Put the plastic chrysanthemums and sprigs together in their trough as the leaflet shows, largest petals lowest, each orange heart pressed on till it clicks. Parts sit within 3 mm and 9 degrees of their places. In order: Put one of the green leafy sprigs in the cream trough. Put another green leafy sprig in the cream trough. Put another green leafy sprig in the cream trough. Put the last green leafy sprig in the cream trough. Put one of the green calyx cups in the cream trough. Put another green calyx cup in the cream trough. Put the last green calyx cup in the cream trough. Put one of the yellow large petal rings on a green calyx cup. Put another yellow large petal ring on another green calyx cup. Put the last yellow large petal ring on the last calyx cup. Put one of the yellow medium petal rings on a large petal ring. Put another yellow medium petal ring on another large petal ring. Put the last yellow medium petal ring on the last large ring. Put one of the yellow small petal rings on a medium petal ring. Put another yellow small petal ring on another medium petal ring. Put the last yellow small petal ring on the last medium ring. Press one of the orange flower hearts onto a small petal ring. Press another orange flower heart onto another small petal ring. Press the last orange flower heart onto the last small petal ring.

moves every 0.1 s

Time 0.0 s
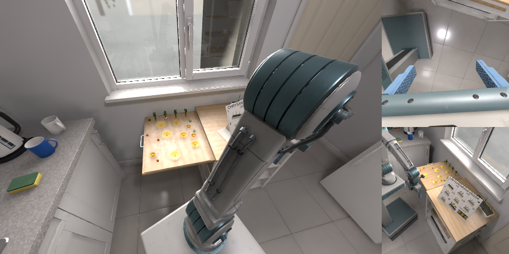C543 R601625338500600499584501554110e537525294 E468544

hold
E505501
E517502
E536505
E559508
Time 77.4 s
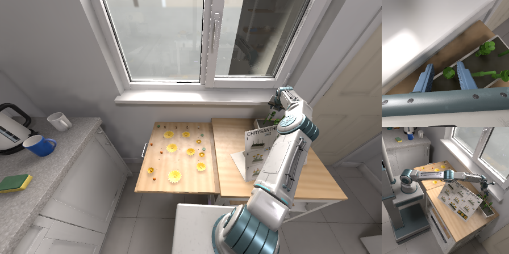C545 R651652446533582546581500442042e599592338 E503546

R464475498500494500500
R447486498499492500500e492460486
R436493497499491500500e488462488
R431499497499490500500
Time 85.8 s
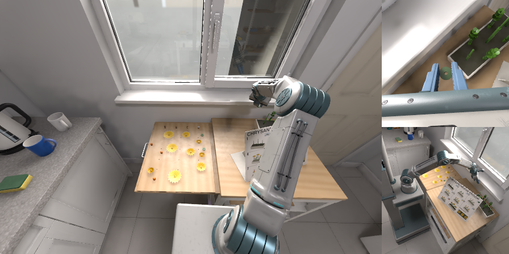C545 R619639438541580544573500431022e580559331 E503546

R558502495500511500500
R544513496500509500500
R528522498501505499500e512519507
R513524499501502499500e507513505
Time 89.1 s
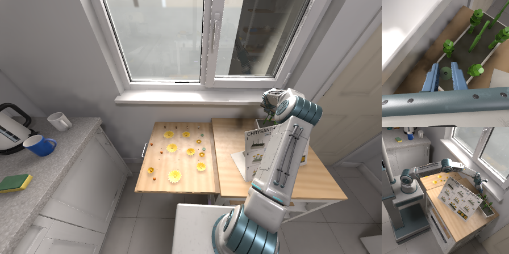C545 R640654437547580538563500422022e587573337 E503546

R502507501
R501507501
R501507501
R501507501
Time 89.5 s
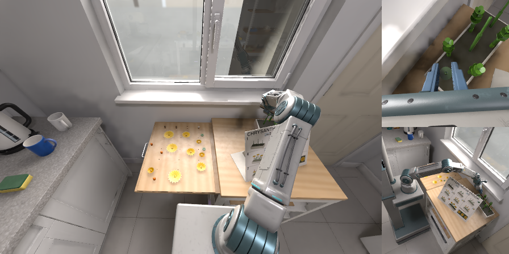C545 R640656437547580538563500422022e587573338 E503546

R501507501
R501507501
R501507501
R501507501
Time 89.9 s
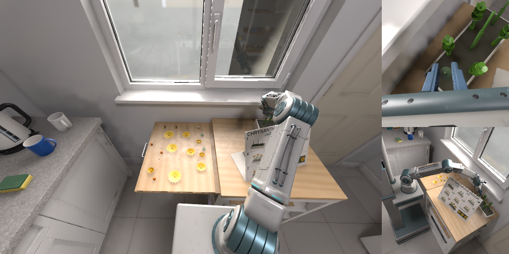C545 R640659437547580538563500422022e587575338 E503546

R501507501
R502507501
R502508501
R502508501
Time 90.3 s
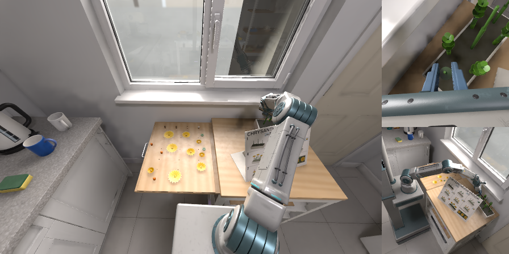C545 R640661437547580539563500423022e587576339 E503546

R502508501500501500514
R501506501
R501503501
hold
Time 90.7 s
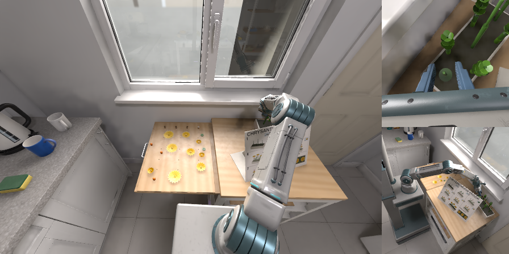C545 R640664437547580538563500422036e587577339 E503546

hold
hold
R500490500
R500479500
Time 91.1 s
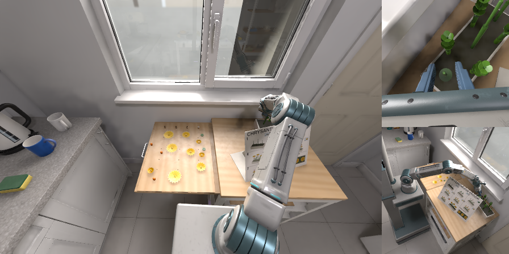C545 R640662437547580538563500422036e587577339 E503546

R500465499
R497459498500499500500
R490456493499497500500
R479461486498495501507e498467477
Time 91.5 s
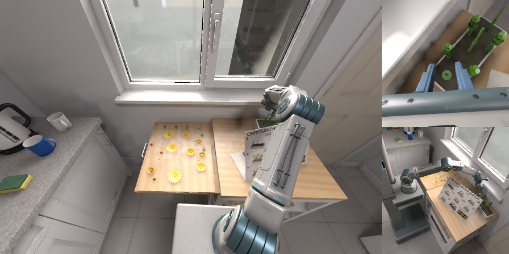C545 R638646436546580539564500423036e586568334 E503546

R467467476498491503500e496459468
R456473468497488503500e491455462
R449478463496487503500
R446482463496486504500
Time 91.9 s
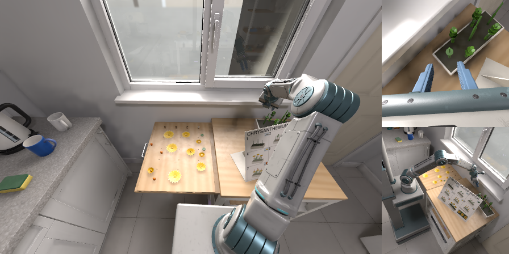C545 R624635426539582542573500432043e582550320 E503546

R445485464496485504500
R444486464495485503500
R442486466495485503500
R441488468495485503500
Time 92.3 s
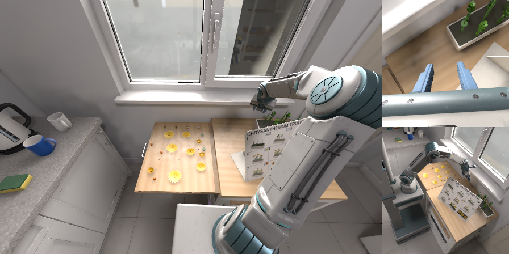C545 R598627409525586544587500452043e575537304 E503546

R441489469495485503500e486482471
R439490470494484503500
R438491472494484502500
R437492475494484502500
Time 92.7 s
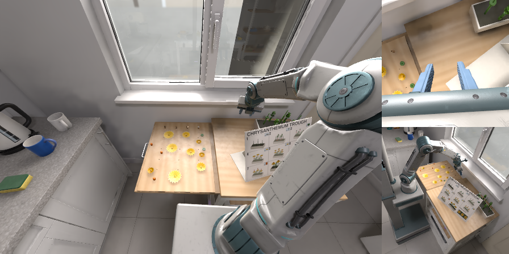C545 R573622397513590542596500472043e567529293 E503546

R435492478494484502500
R435493479495483502500
R434494481495483501500e487495492
R434495483494483501500
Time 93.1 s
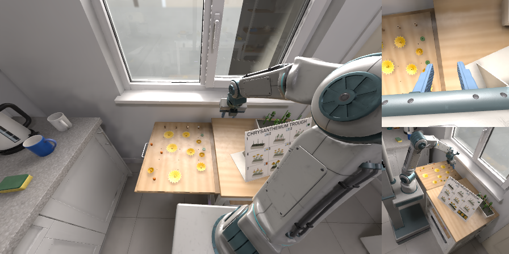C545 R547619388502593537600499496043e559526287 E503546

R434496486494484501500
R433496488495484500500
R433496489495484500500
R437497490495484500500
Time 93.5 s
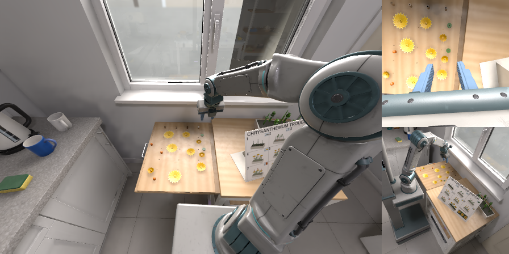C545 R519617382495595530598499519043e556526290 E503546

R446497493496486500500e500507522
R454498494497488499500e500508522
R466499496498492499500
R477499497498494500500
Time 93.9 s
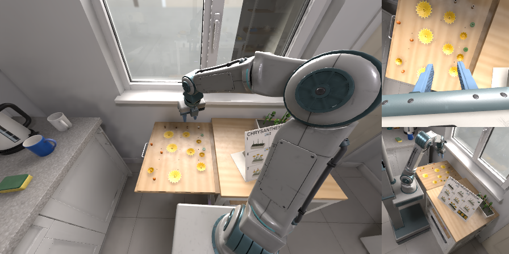C545 R499616379492597524593499535043e555529299 E503546

R489499498
hold
R500500500
hold
hold
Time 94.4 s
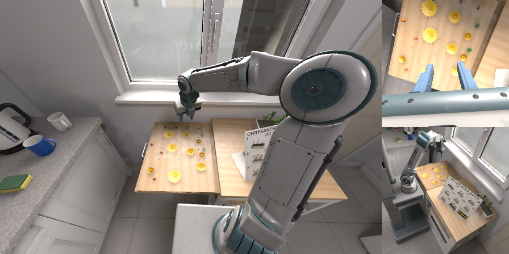C545 R496616378491597523593500538043e555529301 E503546

B494500496
B484500490
B472500482
B461501474
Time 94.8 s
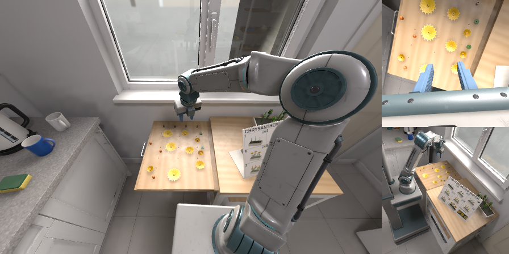C545 R496616378491597522593500538043e555529300 E503546

R501500500 B452502467
B444502462
B438502460
R500499499 B433503458
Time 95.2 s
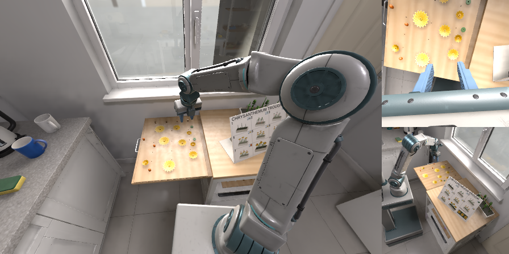C545 R497616378491597522593500538043e555530297 E503546

B431503455
B431503456
B434503458
B438503460
